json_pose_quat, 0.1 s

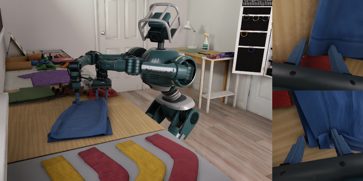R 514 -193 822, 1 4 -100, 34 94 4, 55. L 374 -144 823, 5 0 -100, 94 -34 5, 48. Base. Camera 1070 1153 1337, -57 -77 -30, -81 59 1
{"right": {"position": [0.514, -0.193, 0.822], "rotation": [0.000, 0.175, 0.984, 0.022], "gripper": 0.055}, "left": {"position": [0.374, -0.144, 0.823], "rotation": [0.015, 0.818, 0.575, 0.019], "gripper": 0.048}, "base": [0.000, 0.000, 0.000]}

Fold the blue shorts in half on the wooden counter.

{"right": {"position": [0.514, -0.193, 0.816], "gripper": 0.054}, "left": {"position": [0.374, -0.144, 0.818]}}
